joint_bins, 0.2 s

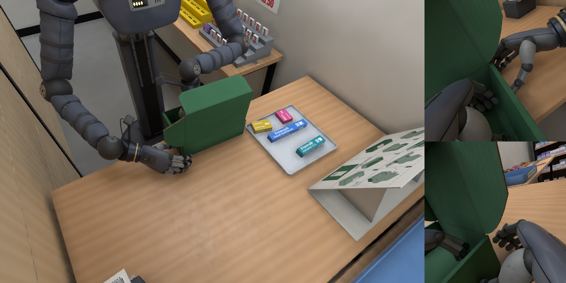R joints 9 27 -19 87 92 -47 -9, 508 -104 34, -14 84 -53, 97 23 12, 64, tips 14 6 124, 21 86 125, 4 86 125, -12 86 122, -28 88 109. L joints 31 18 -66 109 9 -73 68, 441 -56 28, -4 -25 -97, -99 17 0, 52, tips 15 -13 125, 21 -79 126, 3 -80 126, -13 -81 122, -27 -83 109. Torso joints 730. Base. Camera 963 -307 734, -50 36 -79, 54 84 4

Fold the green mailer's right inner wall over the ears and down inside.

128 127 127 128 127 129 128 164 128 128 128 128 128 128 128 128 128 128 128 128 128 128 128 128 126 128 126 127 128 128 140 128 128 128 128 128 128 128 128 128 128 128 128 128 128 128 128 128 128 128
